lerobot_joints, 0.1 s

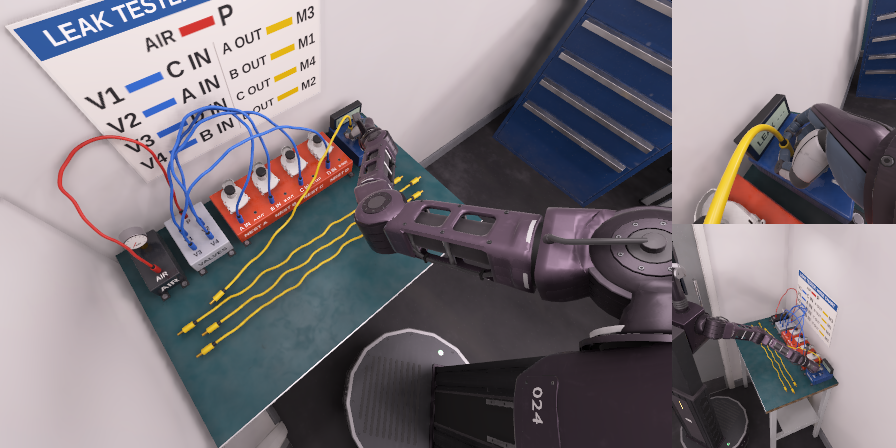R joints 52 14 106 66 -7 -26 12, 415 -647 864, 75 -29 -59, -44 -89 -13, 0, tips 11 30 88, 16 49 92, 6 36 54, -8 34 49, -17 31 47. Torso joints 747. Base. Camera 353 -13 1525, 5 -45 -89, -98 -19 4
{"j1.pos": 52.3, "j2.pos": 13.7, "j3.pos": 106.3, "j4.pos": 65.9, "j5.pos": -7.4, "j6.pos": -26.3, "j7.pos": 11.7, "grip.pos": 0, "thumb_x.pos": 11.4, "thumb_y.pos": 30.4, "thumb_z.pos": 88.2, "index_x.pos": 16.1, "index_y.pos": 48.7, "index_z.pos": 91.6, "middle_x.pos": 5.8, "middle_y.pos": 36.3, "middle_z.pos": 54.0, "ring_x.pos": -7.8, "ring_y.pos": 33.5, "ring_z.pos": 48.8, "little_x.pos": -16.6, "little_y.pos": 30.9, "little_z.pos": 46.6, "t1.pos": 746.9, "forward.pos": 0.0, "left.pos": 0.0, "turn_left.pos": 0.0}

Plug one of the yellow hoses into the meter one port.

{"j1.pos": 50.7, "j2.pos": 13.2, "j3.pos": 105.1, "j4.pos": 64.4, "j5.pos": -7.3, "j6.pos": -22.5, "j7.pos": 11.0, "grip.pos": 0, "thumb_x.pos": 17.7, "thumb_y.pos": 49.6, "thumb_z.pos": 76.7, "index_x.pos": 19.4, "index_y.pos": 30.0, "index_z.pos": 77.9, "middle_x.pos": 5.8, "middle_y.pos": 36.4, "middle_z.pos": 53.9, "ring_x.pos": -8.0, "ring_y.pos": 33.7, "ring_z.pos": 49.2, "little_x.pos": -16.6, "little_y.pos": 30.9, "little_z.pos": 47.3, "t1.pos": 746.6, "forward.pos": -0.1, "left.pos": 0.2, "turn_left.pos": 0.0}
